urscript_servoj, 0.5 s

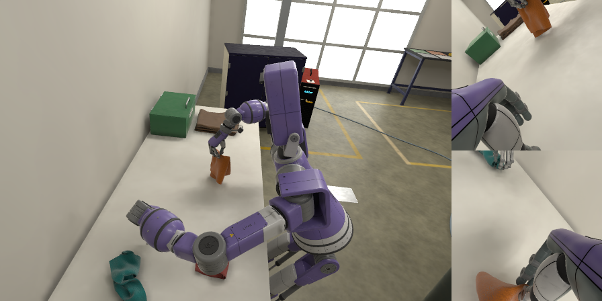R joints 97 104 -74 132 92 -56 0, 345 -343 167, -15 -6 -99, 87 47 -16, 2, tips 10 32 125, 21 47 124, 3 50 126, -13 47 121. L joints 99 36 -78 73 109 -65 -67, 567 97 88, 7 -3 -100, 6 100 -3, 40, tips 15 -19 124, 21 -74 125, 4 -75 125, -12 -75 122. Torso joints 418. Base. Camera 318 872 991, -1 -84 -54, -99 -5 9
servoj([1.6933, 1.8171, -1.2934, 2.2968, 1.6119, -0.9861, -0.0061]) # right
rq_move(251) # right
set_thumb([0.010, 0.032, 0.125]) # right
set_index([0.021, 0.047, 0.124]) # right
set_middle([0.003, 0.050, 0.126]) # right
set_ring([-0.013, 0.047, 0.121]) # right
servoj([1.7290, 0.6286, -1.3635, 1.2744, 1.9052, -1.1278, -1.1740]) # left
rq_move(148) # left
set_thumb([0.015, -0.019, 0.124]) # left
set_index([0.021, -0.074, 0.125]) # left
set_middle([0.004, -0.075, 0.125]) # left
set_ring([-0.012, -0.075, 0.122]) # left
set_torso([0.418])
set_base([0.000, 0.000, 0.0000])

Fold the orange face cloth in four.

servoj([1.6868, 2.0949, -1.3617, 2.2852, 1.6319, -0.9948, 0.0347]) # right
rq_move(255) # right
set_thumb([0.019, 0.074, 0.106]) # right
set_index([0.019, 0.027, 0.114]) # right
set_middle([0.005, 0.036, 0.119]) # right
set_ring([-0.012, 0.047, 0.121]) # right
servoj([1.7291, 0.6280, -1.3641, 1.2742, 1.9043, -1.1276, -1.1734]) # left
set_ring([-0.013, -0.074, 0.122]) # left
set_base([0.000, 0.000, -0.0001])
